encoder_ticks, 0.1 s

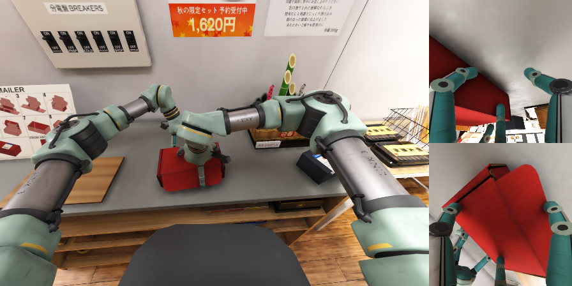R joints 96 8 -94 109 -141 103 120, 477 56 73, 38 7 -92, -61 77 -19, 142, tips 0 -82 146, 76 43 144, -71 41 146. L joints 85 24 -82 60 -105 101 12, 602 102 41, -12 -39 -91, 98 10 -17, 92, tips 0 55 147, 47 -26 147, -47 -27 147. Torso joints 255. Base. Head 0 42. Camera 108 1 498, 74 0 -67, 0 -100 0
3139,2140,974,3289,447,3220,3417,142,0,-82,146,76,43,144,-71,41,146,3010,2317,1111,2736,848,3200,2185,92,0,55,147,47,-26,147,-47,-27,147,255,0,0,2048,2047,2525

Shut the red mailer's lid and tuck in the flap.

3142,2143,984,3320,468,3241,3429,142,0,-82,147,66,38,149,-71,41,147,3010,2318,1111,2739,848,3200,2188,93,0,55,147,47,-27,147,-46,-27,147,255,0,0,2048,2047,2525
